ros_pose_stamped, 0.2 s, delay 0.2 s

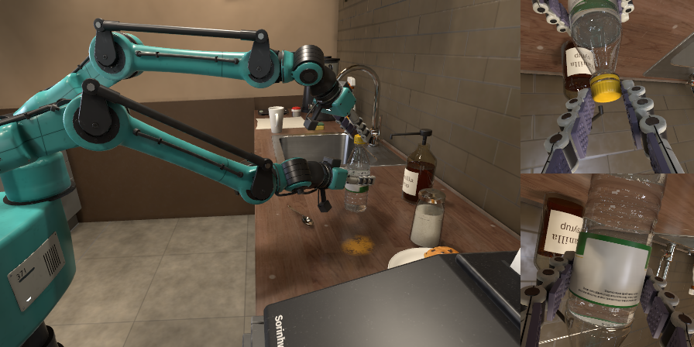R 920 187 98, 76 58 -29, -60 80 0, 62. L 908 178 225, 59 39 -71, -55 83 1, 30. Camera 643 -646 447, 0 93 -36, 100 -2 -4
right_pose: {position: {x: 0.9204, y: 0.1871, z: 0.0976}, orientation: {x: -0.256, y: 0.761, z: 0.190, w: 0.566}}
right_gripper: {position: 0.0620}
left_pose: {position: {x: 0.9085, y: 0.1783, z: 0.2251}, orientation: {x: -0.264, y: 0.886, z: 0.112, w: 0.365}}
left_gripper: {position: 0.0301}

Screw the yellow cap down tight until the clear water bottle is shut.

right_pose: {position: {x: 0.9201, y: 0.1872, z: 0.0977}, orientation: {x: -0.255, y: 0.761, z: 0.190, w: 0.565}}
right_gripper: {position: 0.0524}
left_pose: {position: {x: 0.9065, y: 0.1850, z: 0.2237}, orientation: {x: 0.011, y: 0.924, z: -0.004, w: 0.381}}
left_gripper: {position: 0.0000}
